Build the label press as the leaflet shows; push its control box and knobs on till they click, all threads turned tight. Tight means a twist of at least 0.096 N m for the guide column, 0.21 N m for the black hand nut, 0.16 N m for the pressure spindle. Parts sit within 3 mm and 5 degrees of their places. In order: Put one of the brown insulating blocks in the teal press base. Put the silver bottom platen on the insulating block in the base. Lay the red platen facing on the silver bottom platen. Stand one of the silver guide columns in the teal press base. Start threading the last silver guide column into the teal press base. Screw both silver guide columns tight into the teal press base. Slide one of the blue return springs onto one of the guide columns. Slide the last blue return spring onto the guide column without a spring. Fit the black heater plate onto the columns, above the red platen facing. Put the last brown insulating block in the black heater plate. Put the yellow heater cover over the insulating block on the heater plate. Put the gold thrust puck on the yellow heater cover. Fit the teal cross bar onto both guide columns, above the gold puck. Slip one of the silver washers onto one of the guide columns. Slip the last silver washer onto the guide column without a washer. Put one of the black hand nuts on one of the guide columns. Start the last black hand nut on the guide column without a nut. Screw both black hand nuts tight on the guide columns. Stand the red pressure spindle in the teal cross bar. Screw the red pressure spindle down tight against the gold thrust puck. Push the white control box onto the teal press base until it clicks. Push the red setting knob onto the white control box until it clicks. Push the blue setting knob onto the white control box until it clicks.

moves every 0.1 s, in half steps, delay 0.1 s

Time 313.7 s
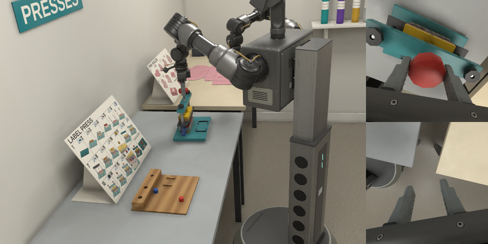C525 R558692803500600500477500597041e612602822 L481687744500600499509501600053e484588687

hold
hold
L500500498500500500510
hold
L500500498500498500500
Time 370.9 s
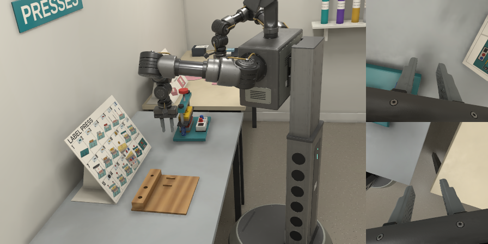C525 R537691804500600500465500594041e588602830 L458716691500600500401500517032e454613639

L502500500
hold
hold
hold
hold
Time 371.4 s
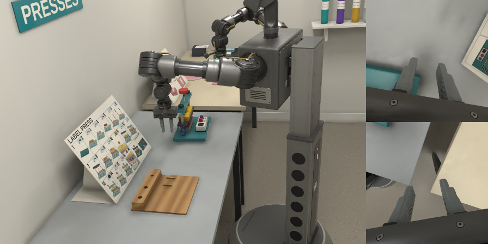C525 R537691804500600500465500594041e588602830 L458716691500600500401500517032e454613639

L502500502
hold
hold
hold
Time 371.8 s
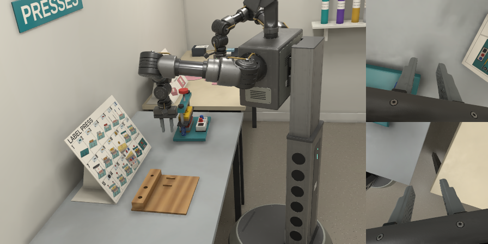C525 R537691804500600500465500594041e588602830 L458716691500600500401500517032e454613640

hold
hold
hold
hold
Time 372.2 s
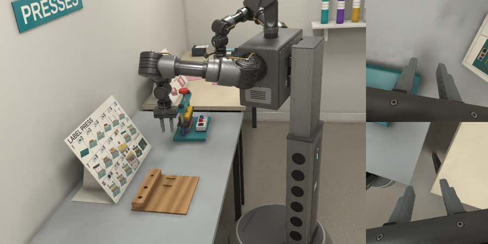C525 R537691804500600500465500594041e588602830 L458716691500600500401500517032e454613640

hold
hold
hold
hold
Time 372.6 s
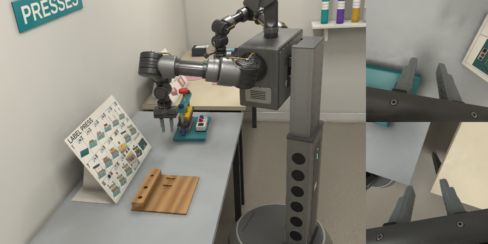C525 R537691804500600500465500594041e588602830 L458716691500600500401500517032e454613640

done
